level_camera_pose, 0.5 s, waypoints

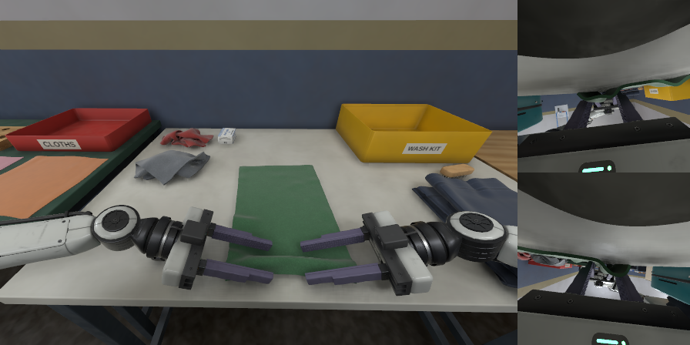R 97 351 201, -94 34 3, -3 2 -100, 52. L 12 351 204, 94 34 -2, 3 -2 100, 53. Base. Head 0 36. Camera 368, 0 58 81, 100 0 0
R524588300406534503497502400052 L503588301594534498503498600053 B500500500 E500500

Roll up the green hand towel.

R524589300406535503497500400045 L503589301594535498502500600043
